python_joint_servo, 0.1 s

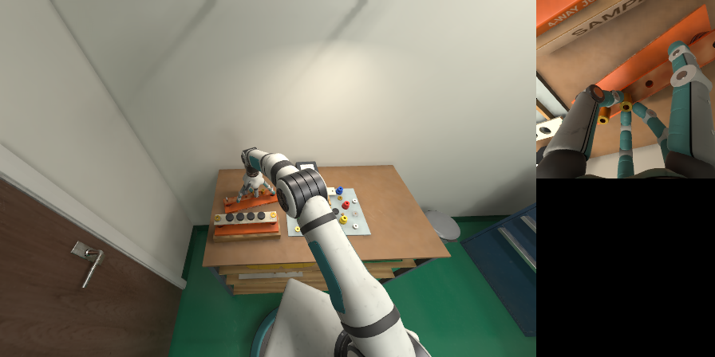R joints -47 66 57 0 57 8, 536 514 929, 0 0 -100, 78 63 0, 19, tips 0 -18 145, 91 -29 144, 11 15 145, -9 14 145, -95 -30 143. Torso joints 796. Base. Camera 14 221 1738, 60 25 -76, 39 -92 0
arm.servo_j([-0.822, 1.150, 1.001, 0.002, 0.991, 0.137])
arm.gripper.move(0.019)
arm.move_thumb(0.000, -0.018, 0.145)
arm.move_index(0.091, -0.029, 0.144)
arm.move_middle(0.011, 0.015, 0.145)
arm.move_ring(-0.009, 0.014, 0.145)
arm.move_little(-0.095, -0.030, 0.143)
torso.move(0.796)
base.move(0.000, 0.000, 0.000)

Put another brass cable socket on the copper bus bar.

arm.servo_j([-0.821, 1.139, 1.004, 0.002, 0.999, 0.136])
arm.gripper.move(0.038)
arm.move_thumb(0.000, -0.028, 0.146)
arm.move_index(0.104, -0.034, 0.136)
arm.move_middle(0.016, 0.022, 0.146)
arm.move_ring(-0.016, 0.022, 0.146)
arm.move_little(-0.107, -0.035, 0.135)
